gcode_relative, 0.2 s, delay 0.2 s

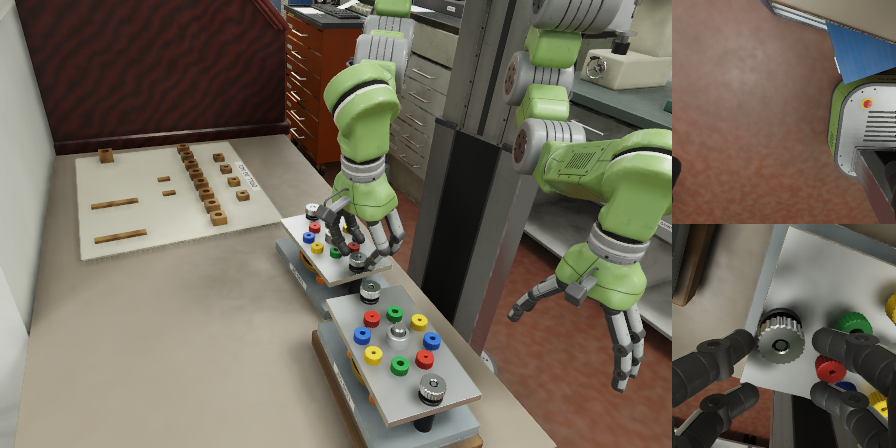R 475 176 97, -19 -4 -98, 16 -99 1, 33, tips 19 -25 147, 18 25 147, -18 24 147, -18 -24 146. L 358 468 72, 0 0 -100, 0 -100 0, 126, tips 18 74 147, 18 -74 147, -18 -74 147, -18 74 147. Base. Camera 914 590 520, -57 -63 -53, -77 64 7

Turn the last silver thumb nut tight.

T1 G91 G1 X2.4 Y-2.3 Z0.3 A-0.2 B0.1 C12.4 S21.8
